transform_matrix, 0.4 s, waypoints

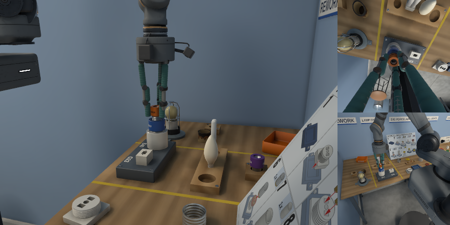R 457 240 136, -1 -1 -100, 83 -56 -1, 32. Camera 687 -436 326, -27 93 -26, 96 27 -2
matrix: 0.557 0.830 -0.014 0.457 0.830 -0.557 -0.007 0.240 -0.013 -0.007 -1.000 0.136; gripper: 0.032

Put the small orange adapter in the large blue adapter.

matrix: 0.590 0.808 -0.012 0.456 0.808 -0.590 -0.010 0.240 -0.015 -0.004 -1.000 0.136; gripper: 0.047
